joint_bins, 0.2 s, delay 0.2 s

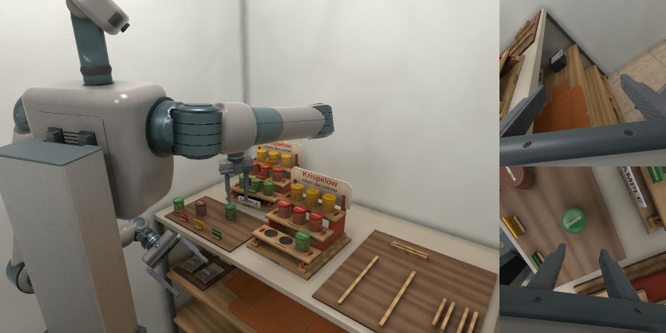R joints 82 30 -105 108 -103 74 45, 537 -112 1005, 0 0 -100, 59 -81 0, 58. L joints -24 2 -16 113 -121 84 -122, 209 -79 869, -15 -89 -44, -78 38 -50, 128. Torso joints 911. Base. Camera -537 -611 1629, 85 35 -38, 37 -93 -2

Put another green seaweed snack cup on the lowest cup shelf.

126 124 128 122 128 127 120 115 128 128 128 128 128 128 128 255 128 128 128 128
